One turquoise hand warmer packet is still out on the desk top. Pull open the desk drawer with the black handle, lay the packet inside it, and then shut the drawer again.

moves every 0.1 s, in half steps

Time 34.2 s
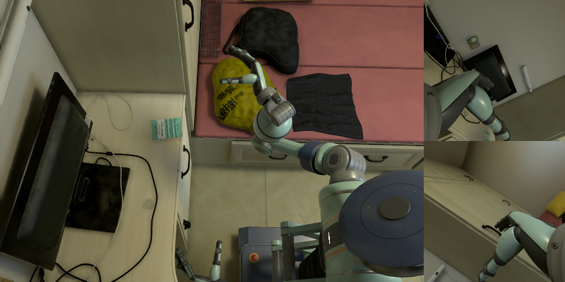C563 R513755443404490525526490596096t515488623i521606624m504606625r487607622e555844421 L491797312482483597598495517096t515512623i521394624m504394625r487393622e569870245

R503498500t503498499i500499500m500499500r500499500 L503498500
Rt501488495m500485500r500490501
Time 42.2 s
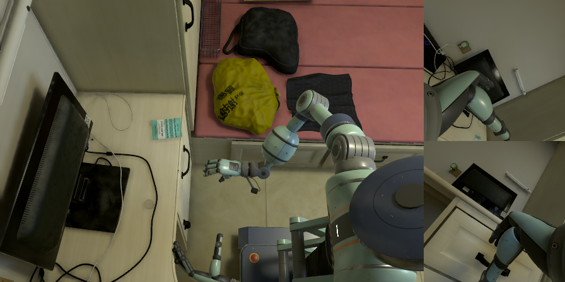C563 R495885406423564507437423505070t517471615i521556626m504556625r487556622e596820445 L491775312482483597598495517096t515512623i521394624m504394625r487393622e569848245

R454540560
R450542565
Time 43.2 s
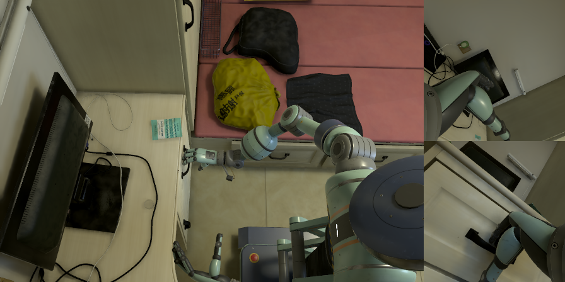C563 R473901425425565507435424507069t517471615i521556626m504554625r487556622e581828434 L491775312482483597598495517096t515512623i521394624m504394625r487393622e569848245

R498524499
R503526500m499503502
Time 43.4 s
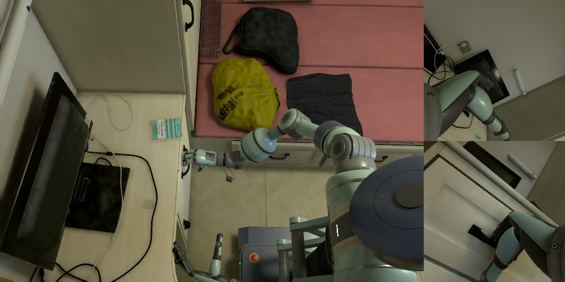C563 R473904425424565508435424507069t517471615i521556626m504554624r487556622e580830431 L491775312482483597598495517096t515512623i521394624m504394625r487393622e569848245

R507526498m499505502
R516516499m499506503
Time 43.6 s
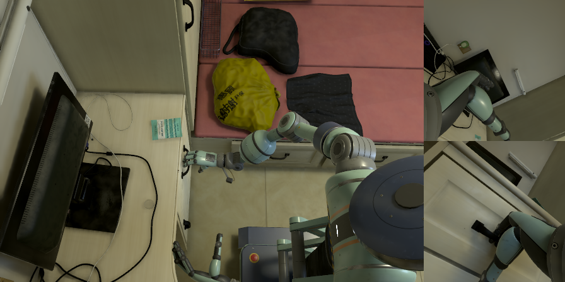C563 R474907425425565507435424507071t517471615i521556626m503557626r487556622e579832429 L491775312482483597598495517096t515512623i521394624m504394625r487393622e569848245

R527502498m500506502
R541496499i499498499m500500499
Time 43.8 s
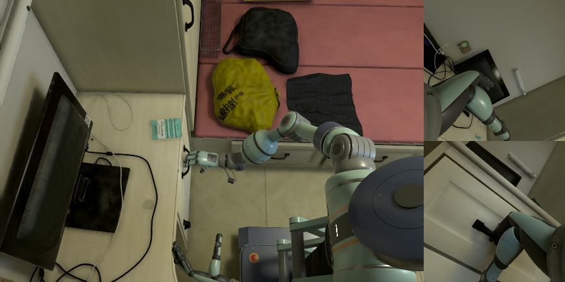C563 R476907425425565507435424507075t517471615i522561627m503560627r487559623e580832430 L490775312482483597598495517096t515512623i521394624m504394625r487393622e569848245

R560498498i499494497m501497498r501498499
R585500497i498489496m501496498r502491497
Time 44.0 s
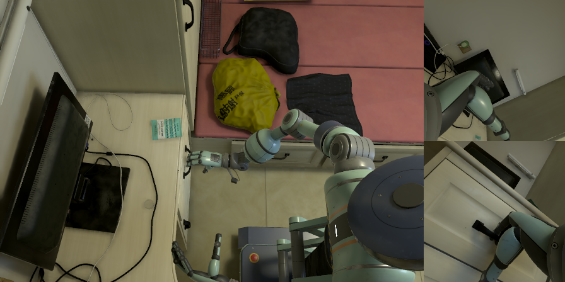C563 R480907425425565507435424507076t517471615i521563627m504560627r487565624e583831432 L490775312482483597598495517096t515512623i521394624m504394625r487393622e569848245

R611500497m501492497r503485495e547488531
R618500497m500491497
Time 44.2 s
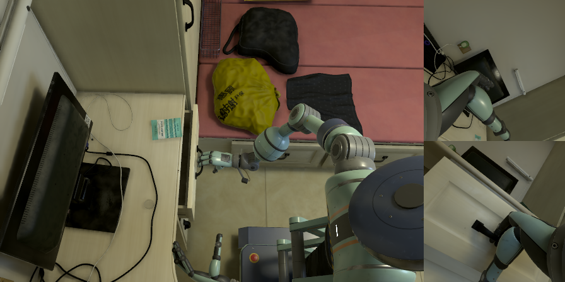C563 R493907424425566507435424506069t517471615i520555624m504554625r489555621e589829436 L491775312482482597598495517096t515512623i521394624m504394625r487393622e569848245

R608502497m500498499r501493497
R602500495m500502501r500498498
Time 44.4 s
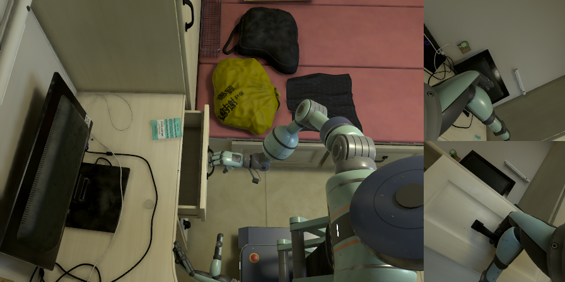C563 R503907424425565508435424506067t517471615i520553624m504552624r489553620e595827439 L491775312482483597598495517096t515512623i521394624m504394625r487393622e569848245

R602500495r500499499
R604500496m500502501
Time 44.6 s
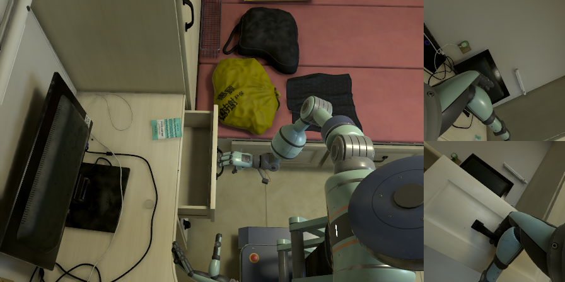C563 R513907424425566507435424506069t517471615i520554624m504555625r489554620e600825442 L490775312482483597598495517096t515512623i521394624m504394625r487393622e569848245

R606500496r500499500
R606500496i500497499r500499500
